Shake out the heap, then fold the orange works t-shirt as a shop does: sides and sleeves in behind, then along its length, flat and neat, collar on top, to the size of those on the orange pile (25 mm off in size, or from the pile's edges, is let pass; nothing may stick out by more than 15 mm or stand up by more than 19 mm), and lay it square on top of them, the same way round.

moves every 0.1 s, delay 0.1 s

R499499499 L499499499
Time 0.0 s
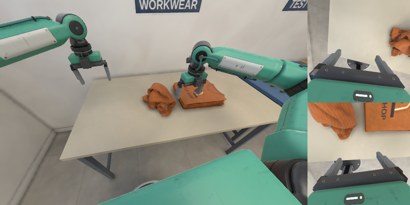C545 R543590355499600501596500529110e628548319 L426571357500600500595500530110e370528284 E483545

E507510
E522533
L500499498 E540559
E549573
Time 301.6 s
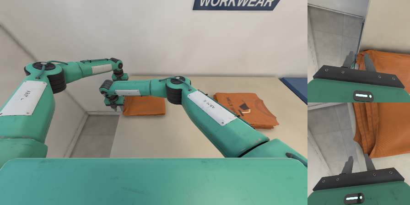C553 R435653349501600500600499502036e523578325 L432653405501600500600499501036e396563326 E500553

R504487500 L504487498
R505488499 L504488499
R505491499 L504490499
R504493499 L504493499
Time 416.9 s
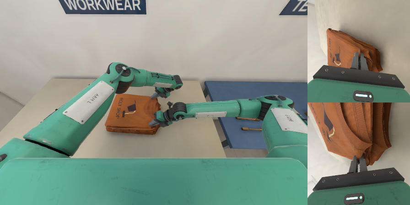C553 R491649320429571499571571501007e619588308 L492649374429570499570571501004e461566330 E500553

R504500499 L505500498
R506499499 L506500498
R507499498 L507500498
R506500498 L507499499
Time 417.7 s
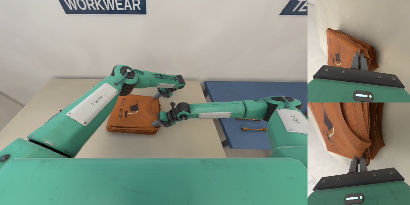C553 R496649320429570499570571501007e622586306 L496649374429570499570571501004e466568329 E500553

R504496498 L505496499
R503495498 L504495500
R502495499 L503495500
R501496499 L501496499
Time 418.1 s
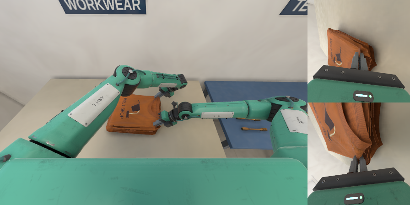C553 R498648320429571499571571501007e624585304 L499648374429571499571571501004e467568328 E500553

hold
R499499499500500500495
R499499499
hold
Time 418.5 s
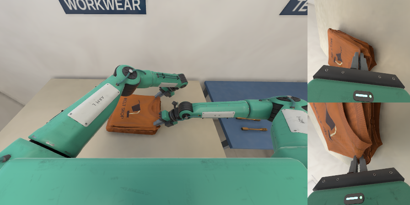C553 R498648320429570499570571501005e625584304 L499647374429571499571571501004e468568328 E500553

hold
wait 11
R499497499 L499497499
R499495499 L499494499
R499492499 L499491499
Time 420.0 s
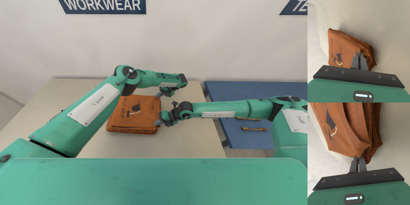C553 R498647320429570499570571501005e625584304 L499647374429571499571571501004e468567328 E500553

R499491499 L499490499
R498490498 L499490499
R498490498 L499490498
R498490499 L499490498
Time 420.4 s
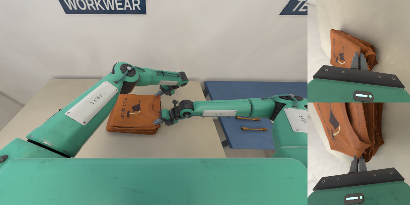C553 R498643320429571499570571501005e625583304 L499643374429571499571571501004e467565328 E500553

R499490499 L499490499
R499492499 L499491499
R499494499 L499494499
L499497499
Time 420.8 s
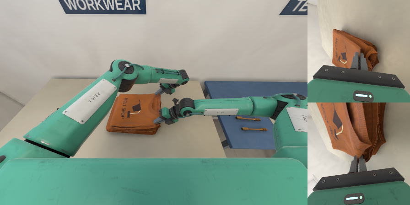C553 R498640320429571499571571501005e625581305 L499640374429571499571571501004e466563329 E500553

hold
hold
L499499498
hold
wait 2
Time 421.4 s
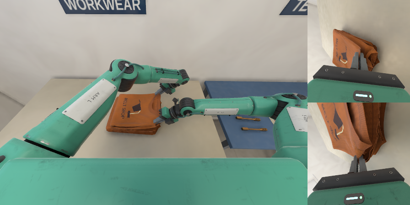C553 R498640320429571499571571501005e625581305 L499639374429571499571571501004e466562329 E500553

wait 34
R497499499
R495499498501500500510
R494498498501500500508
R496497499
hold
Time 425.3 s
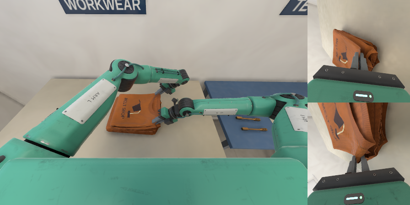C553 R496640320429570499570571501013e624582305 L499639374429571499571571501004e466562329 E500553

R499499499
hold
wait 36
R498498499500500497503
R497497499500500493505
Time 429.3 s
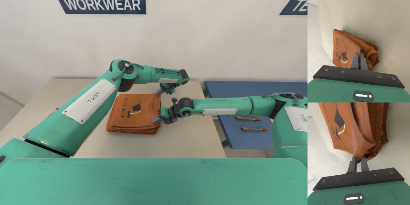C553 R496639320429571499571571501013e624581305 L499639374429571499571571501004e466562329 E500553

R497497499500500490500
R498497498500500489500 L498499499
R499497499500500489500e486486516
R500497499500500490500
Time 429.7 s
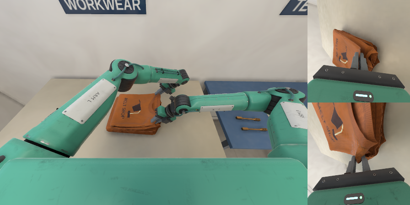C553 R496638320439580499580561501018e620579310 L499639374429571499571571501004e466562329 E500553

R500498499500500494500
hold
hold
hold
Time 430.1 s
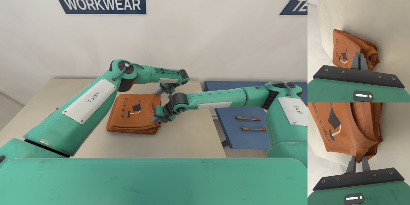C553 R496638320445584499584555501018e616575314 L499639374429571499571571501004e466562329 E500553

hold
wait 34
R499502499 L499500499
R499504499501500500503 L499501499
R499507499501500501500 L499502499
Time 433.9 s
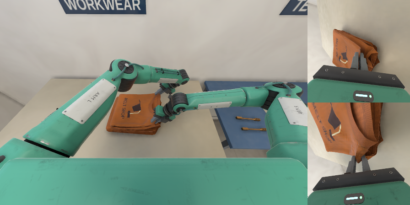C553 R496638320445584499584555501018e616575314 L499639374429571499571571501004e466563329 E500553

R499508499500500502503 L499502499
R499509499500500502500 L499503498
R498509499500500502503 L499504498
R498510498500500503500 L499504499
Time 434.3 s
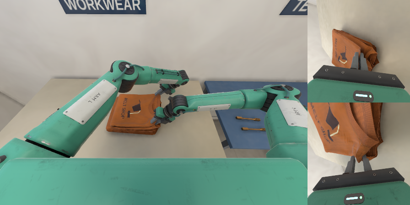C553 R496642320443582499582557501024e617578313 L499641374429571499571571501004e466564329 E500553

R499509499500500503505 L499504499
R502506499500500503500 L499504499
R503503499500500503500 L499504499e507504498
R506500499500500502500 L499503499
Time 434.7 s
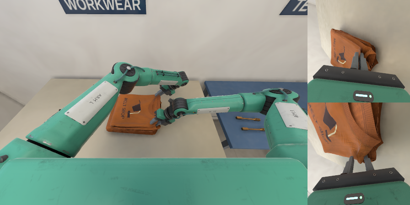C553 R496645320440580499580560501032e618581311 L499643374429571499571571501004e467565328 E500553

R508497499 L500502499
R509496499
R508496499500500500503
R508496499 L498500499
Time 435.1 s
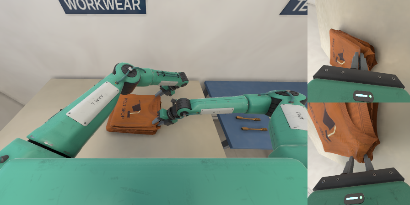C553 R499645320439579499579562501032e622580308 L499644374429571499571571501004e468565328 E500553

R508495499
R507493499
R507492499 L499499498
R505491499
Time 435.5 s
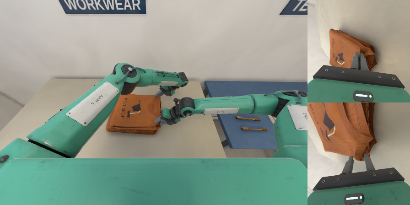C553 R503643320438579499579562501035e625578306 L499645374429571499571571501004e467566328 E500553

R504491499
R503490499
R502490499
R501491499
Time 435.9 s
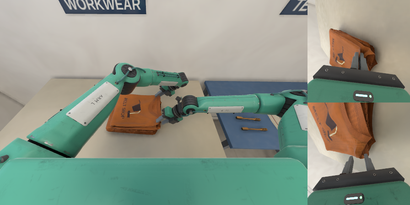C553 R505640320438579499579562501035e628576304 L499645374429571499571571501004e467566328 E500553

R500494499
R499496499
R499498499
hold
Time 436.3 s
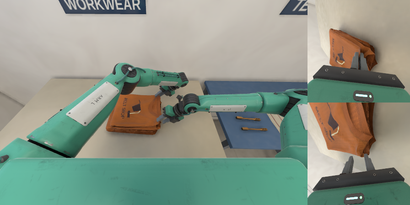C553 R506637320438579499579562501035e628575304 L499645374429571499571571501004e467566328 E500553

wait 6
L499503499
L499507500
L499509500
L499506499501500500510
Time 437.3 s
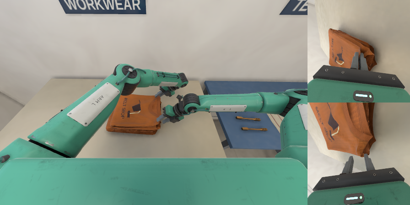C553 R506637320438579499579562501035e628575304 L499646374429571499571571501004e468567328 E500553

L498502498
L496499498500500500514
L494496499
L494495499500500500508
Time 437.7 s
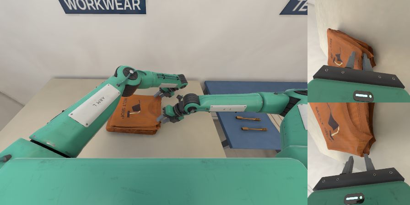C553 R506637320438579499579562501035e628575304 L499648374429571499571571501024e468568328 E500553

L495495499500500499500
L496496499500500498500
L496497499
hold
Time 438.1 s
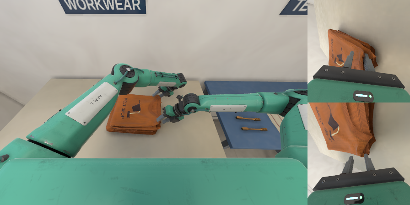C553 R506637320438579499579562501035e628575304 L497646374430571499571570501032e465566329 E500553

hold
hold
L502499499500500499500
L504499499
L507499499500500498500
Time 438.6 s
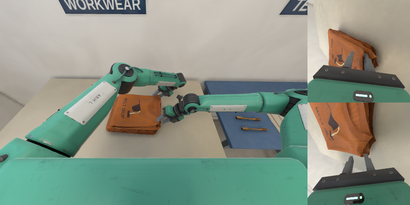C553 R506637320438579499579562501035e628575304 L497646374431572499572569501032e465566329 E500553

L509499498500500497500
L510498498500500496500
L510498499501500496500
L509497499501500497500
